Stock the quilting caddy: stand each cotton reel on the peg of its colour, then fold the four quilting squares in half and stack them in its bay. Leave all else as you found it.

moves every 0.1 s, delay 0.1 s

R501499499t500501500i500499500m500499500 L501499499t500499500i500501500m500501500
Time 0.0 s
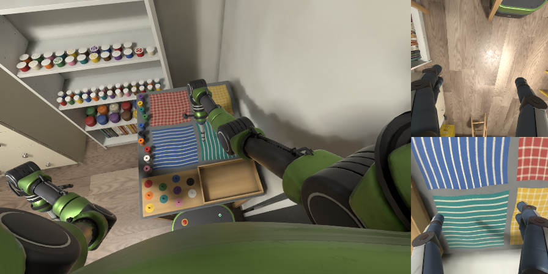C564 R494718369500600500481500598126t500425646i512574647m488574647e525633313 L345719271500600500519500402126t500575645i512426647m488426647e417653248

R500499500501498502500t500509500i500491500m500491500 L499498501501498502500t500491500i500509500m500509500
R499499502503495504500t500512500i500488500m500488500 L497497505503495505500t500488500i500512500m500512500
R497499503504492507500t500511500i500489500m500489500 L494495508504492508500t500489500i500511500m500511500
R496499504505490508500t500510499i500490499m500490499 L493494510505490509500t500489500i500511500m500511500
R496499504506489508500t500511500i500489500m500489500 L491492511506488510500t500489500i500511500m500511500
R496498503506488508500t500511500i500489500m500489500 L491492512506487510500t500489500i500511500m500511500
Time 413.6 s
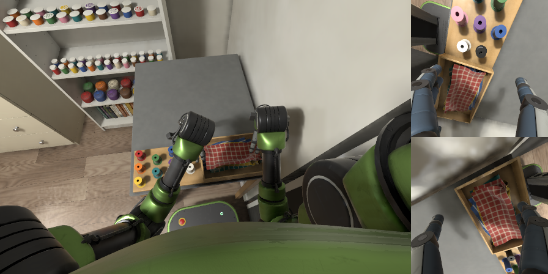C564 R546664333504600501479501402126t500425645i512574647m488574647e549655243 L482661322500600500463500593126t500575645i512426646m488426646e448654247

R497493510 L468497502
R497492510 L468497502500497501500
R497493509 L468496502500497501500
R497493509501501500500 L469496502500497501500
R497494508 L471497502500497500500
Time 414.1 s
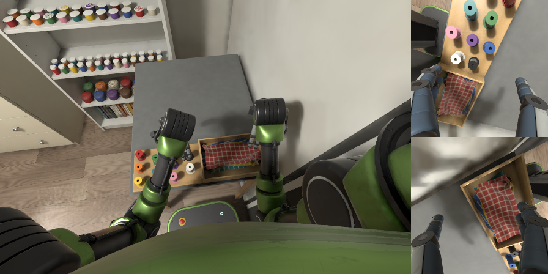C564 R545662337504600500478501402126t500425645i512574647m488574647e548655249 L470659323500600499459501591126t500575645i512426646m488426646e445654245

R497494508 L474498501500497500500
R498495506 L479498501
R498496504 L484498501
R499497502 L490499500
hold
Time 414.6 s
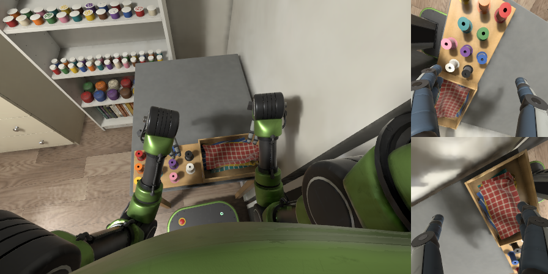C564 R544660340504600501477502403126t500425645i512574647m488574647e548655254 L460658324500600499455501589126t500575645i512426646m488426646e443655244

L498499499
hold
hold
R500498499 L500498499
R500494499e500494501 L500494499e500494500
R500487499e500487501 L500487499e500488499
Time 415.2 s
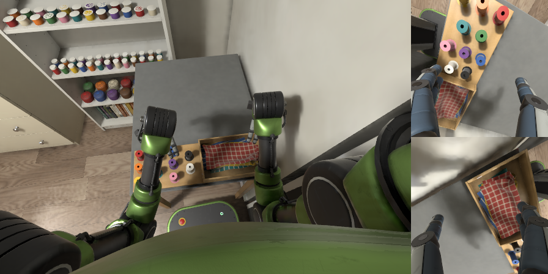C564 R544659341504600501477502403126t500425645i512574647m488574647e548655254 L458658324500600499455501589126t500575645i512426646m488426646e443655244

R500480499e500479500 L500480499e500479499
R500473499e500475502 L500473499e500475501
R500467499e499473505 L500467499e501472504
R500467499e499472505 L500467499e501472503
R500469499e500472503 L500469499e501472502
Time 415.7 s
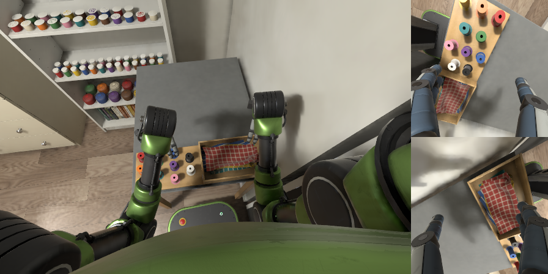C563 R548656344504600501476502403126t500425645i512574647m488574647e550653258 L462655328500600499457501590126t500575645i512426646m488426646e446652249

R500471499e500472501 L500472499e500472500
R500471499e500472501 L500472499e500472500
R500471499e500472501 L500471499e500472500
R500471499e500472501 L500471499e500472500
R500472499e500472500 L500471499e500472500
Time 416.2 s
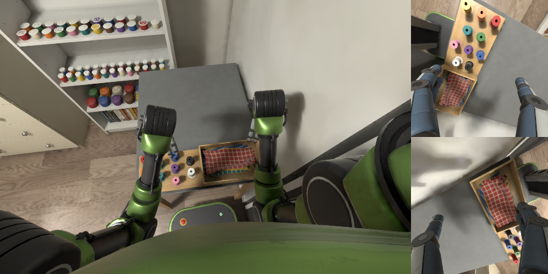C564 R549658343504600501477502403126t500425645i512574647m488574647e552656258 L463657326500600499455501589126t500575645i512426646m488426646e448655247

R500472499e500472500 L500472499e500472499
R499472499e500472500 L499472499e500472499
R499472498e500472500 L499472498e500472499
R499471498e500472501 L499471498e500472500
R500471499e500472501 L500472499e500472500
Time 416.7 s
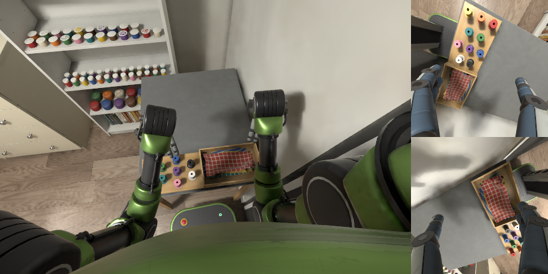C565 R549657339504600501478502403126t500425645i512574647m488574647e552655254 L463656322500600499455501589126t500575645i512426646m488426646e448654243

R500473499e500472500 L500473499e500472499
R500477499e500472496 L500477499e499473496
R500484499e501478495 L500484499e498478495
hold
hold
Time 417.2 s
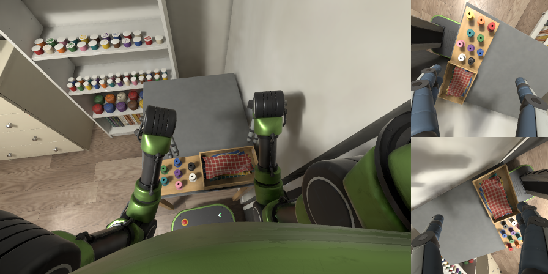C565 R549658339504600501476502403126t500425645i512574647m488574647e551654253 L463656323500600499456501590126t500575645i512426646m488426646e446653244

L500498499
hold
hold
hold
hold
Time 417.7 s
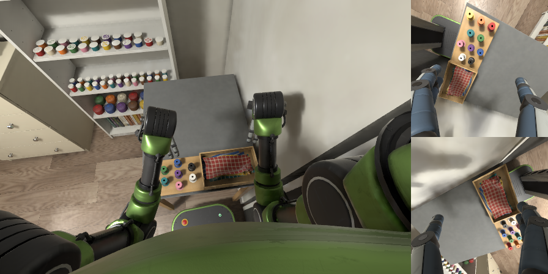C564 R549659343504600501477502403126t500425645i512574647m488574647e552655256 L463658326500600499456501590126t500575645i512426646m488426646e447654246

hold
hold
hold
hold
hold
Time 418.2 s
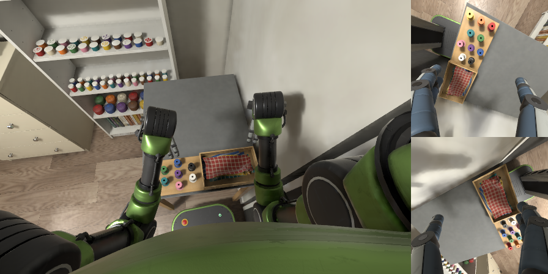C564 R549659343504600501477502403126t500425645i512574647m488574647e552655256 L463658326500600499456501590126t500575645i512426646m488426646e447654246

hold
hold
hold
hold
hold
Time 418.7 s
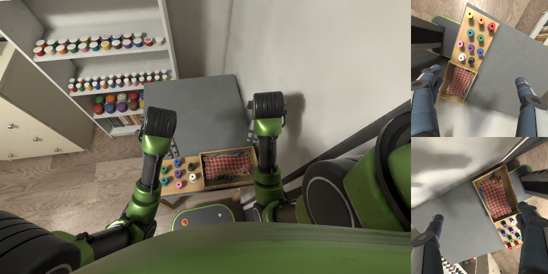C564 R549659343504600501477502403126t500425645i512574647m488574647e552655256 L463658326500600499456501590126t500575645i512426646m488426646e447654246

done
